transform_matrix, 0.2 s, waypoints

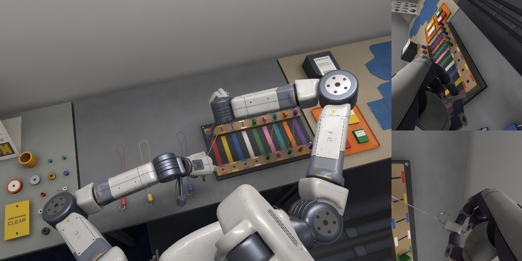R 557 -237 964, 7 -67 -74, 88 39 -27, 4, tips 19 32 107, 18 60 108, 7 44 67, -10 41 60, -22 41 53. L 359 -56 929, 19 -9 -98, 11 99 -7, 2, tips 18 -34 106, 18 -58 108, 7 -43 67, -10 -41 59, -21 -41 53. Base. Camera 44 86 1936, 43 -16 -89, -34 -94 0
right matrix: -0.470 0.880 0.070 0.557 0.632 0.391 -0.669 -0.237 -0.617 -0.270 -0.739 0.964; gripper: 0.004; thumb: 0.019 0.032 0.107; index: 0.018 0.060 0.108; middle: 0.007 0.044 0.067; ring: -0.010 0.041 0.060; little: -0.022 0.041 0.053
left matrix: -0.976 0.113 0.185 0.359 0.098 0.991 -0.086 -0.056 -0.193 -0.066 -0.979 0.929; gripper: 0.002; thumb: 0.018 -0.034 0.106; index: 0.018 -0.058 0.108; middle: 0.007 -0.043 0.067; ring: -0.010 -0.041 0.059; little: -0.021 -0.041 0.053
base: 0.000 0.000 0.000

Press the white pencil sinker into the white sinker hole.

right matrix: -0.363 0.929 0.064 0.550 0.605 0.288 -0.742 -0.255 -0.708 -0.231 -0.667 0.957; gripper: 0.002; thumb: 0.019 0.034 0.106; index: 0.018 0.057 0.107; little: -0.021 0.041 0.053
left matrix: -0.922 0.169 0.348 0.334 0.128 0.982 -0.136 -0.090 -0.364 -0.081 -0.928 0.951; gripper: 0.000; thumb: 0.017 -0.035 0.105; index: 0.019 -0.056 0.107
